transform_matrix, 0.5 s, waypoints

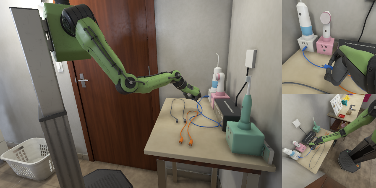R 627 -341 67, 39 27 -88, 53 -85 -2, 2, tips 18 33 107, 19 56 109, 7 45 66, -10 42 59. Base. Camera -115 -851 373, 54 79 -27, 81 -58 -9
matrix: 0.751 0.530 0.394 0.627 0.457 -0.848 0.268 -0.341 0.476 -0.022 -0.879 0.067; gripper: 0.002; thumb: 0.018 0.033 0.107; index: 0.019 0.056 0.109; middle: 0.007 0.045 0.066; ring: -0.010 0.042 0.059
base: 0.000 0.000 0.000

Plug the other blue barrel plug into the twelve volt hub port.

matrix: 0.860 -0.201 0.469 0.542 -0.295 -0.946 0.134 -0.434 0.417 -0.254 -0.873 0.077; gripper: 0.000; thumb: 0.018 0.040 0.104; index: 0.020 0.048 0.105; middle: 0.007 0.045 0.063; ring: -0.010 0.043 0.056
